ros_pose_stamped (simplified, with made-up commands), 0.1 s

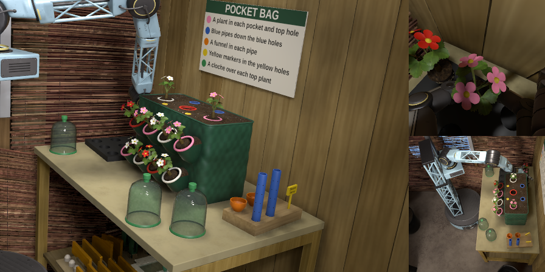R 842 -169 71, 70 5 -71, 7 -100 0, 7, tips 0 -18 157, 30 112 168, 0 13 159, -30 114 165. Camera -953 -1412 682, 84 47 -27, 52 -85 11
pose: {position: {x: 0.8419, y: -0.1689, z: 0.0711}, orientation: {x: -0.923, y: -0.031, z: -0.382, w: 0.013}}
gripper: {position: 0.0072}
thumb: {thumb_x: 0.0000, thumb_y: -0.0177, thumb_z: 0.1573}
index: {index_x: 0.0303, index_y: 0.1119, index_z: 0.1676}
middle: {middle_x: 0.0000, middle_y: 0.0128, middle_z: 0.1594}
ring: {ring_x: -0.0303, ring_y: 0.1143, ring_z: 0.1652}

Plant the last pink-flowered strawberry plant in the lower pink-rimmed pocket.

pose: {position: {x: 0.8418, y: -0.1688, z: 0.0713}, orientation: {x: -0.924, y: -0.031, z: -0.382, w: 0.013}}
gripper: {position: 0.0000}
thumb: {thumb_x: 0.0000, thumb_y: -0.0147, thumb_z: 0.1563}
index: {index_x: 0.0303, index_y: 0.1090, index_z: 0.1698}
middle: {middle_x: 0.0000, middle_y: 0.0078, middle_z: 0.1574}
ring: {ring_x: -0.0303, ring_y: 0.1063, ring_z: 0.1702}
